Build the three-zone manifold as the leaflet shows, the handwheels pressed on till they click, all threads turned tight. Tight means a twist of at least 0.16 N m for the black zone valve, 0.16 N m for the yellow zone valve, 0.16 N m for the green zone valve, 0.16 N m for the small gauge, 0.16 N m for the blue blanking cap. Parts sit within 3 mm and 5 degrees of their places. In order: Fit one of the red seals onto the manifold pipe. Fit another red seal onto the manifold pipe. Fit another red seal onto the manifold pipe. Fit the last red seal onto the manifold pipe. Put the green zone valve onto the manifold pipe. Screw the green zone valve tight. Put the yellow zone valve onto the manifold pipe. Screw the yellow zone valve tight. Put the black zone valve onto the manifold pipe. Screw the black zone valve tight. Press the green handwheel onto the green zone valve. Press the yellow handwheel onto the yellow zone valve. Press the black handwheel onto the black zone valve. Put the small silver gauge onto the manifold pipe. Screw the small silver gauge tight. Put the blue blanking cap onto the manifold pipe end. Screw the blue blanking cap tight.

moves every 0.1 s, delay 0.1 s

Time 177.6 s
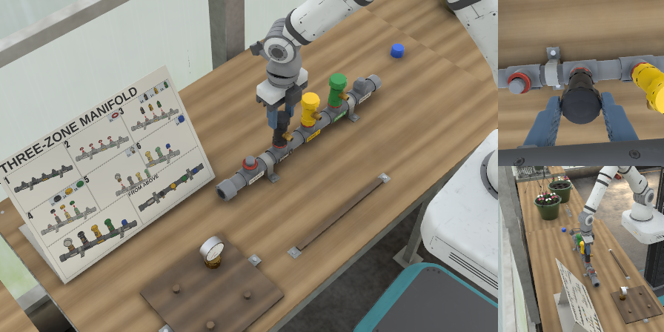C552 R510769492500600500572500569042e570644469

R500509500
R500512500
R500515500
R500514500
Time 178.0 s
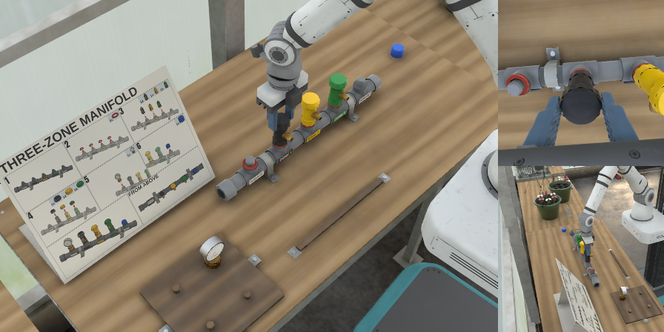C552 R511771492500600500572500569042e569645470

hold
hold
R500506500
R500504500
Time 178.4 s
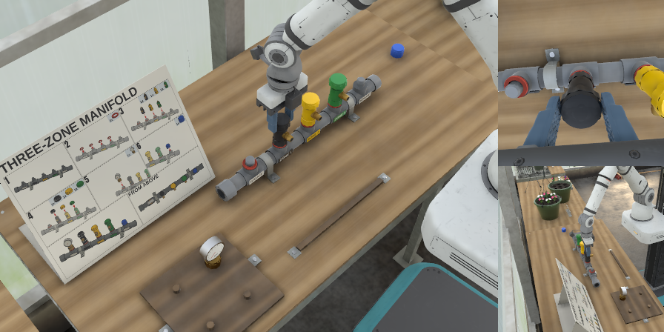C552 R510772492500600500572500569042e569645470

R500501500
R500498500
R500497500
hold
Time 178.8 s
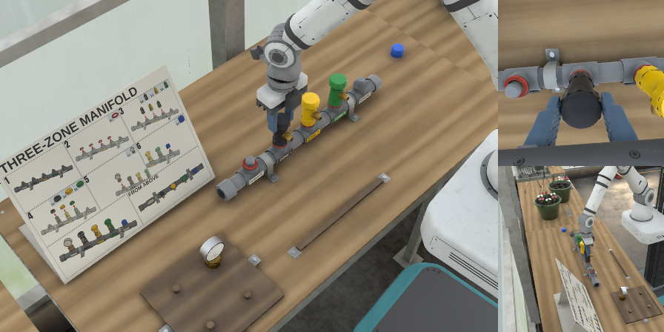C552 R510772492500600500572500569042e569645470

hold
R500497500500500500518
hold
hold
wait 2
